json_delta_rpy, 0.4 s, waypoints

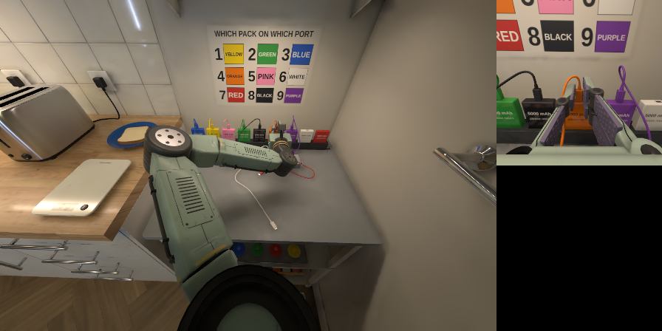R 894 -121 129, 100 -1 -2, -1 -100 1, 12. Base. Head 1 45. Camera 237 1 529, 71 1 -70, 1 -100 0

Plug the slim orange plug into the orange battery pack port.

{"arm": {"position": {"x": -0.1, "y": -0.1, "z": 2.4}, "rotation": {"roll": 0.1, "pitch": 0.6, "yaw": -0.1}, "grip": 0.00}, "base": {"forward": 0.1, "left": -0.1, "turn_left": 0.0}, "head": {"pan": -0.1, "tilt": 0.0}}
